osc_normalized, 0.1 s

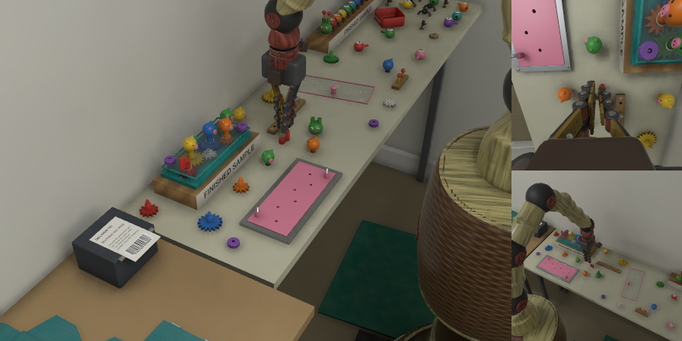R 557 -150 74, 0 -1 -100, 97 -25 0, 5. Base. Camera 247 1080 931, 23 -75 -62, -96 -28 -2

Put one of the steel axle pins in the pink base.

[-0.083, 0.112, -0.002, 0.000, 0.000, 0.000, 1.00, 0.000, 0.000, 0.000]
